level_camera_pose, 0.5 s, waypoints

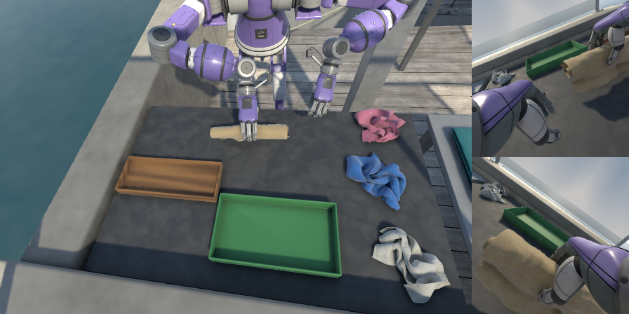R -12 740 564, 3 98 -18, -6 -17 -98, 47, tips 16 16 124, 21 79 126, 4 79 125, -13 76 122. L 213 745 664, -24 97 2, 9 0 100, 32, tips 14 -23 124, 21 -71 126, 4 -71 125, -13 -71 122. Base. Camera 1647, -9 85 52, 99 11 0
R497685391503598482494483402047t500500500i500500500m500500500r500500500 L553686416476597502509500600032t500500500i500500500m500500500r500500500 B500500500

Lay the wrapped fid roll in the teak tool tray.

R497685391503598482494483402033t500508499i500496500m500498500r500497500 L553686416476597502509500600033r500501500 B509482499
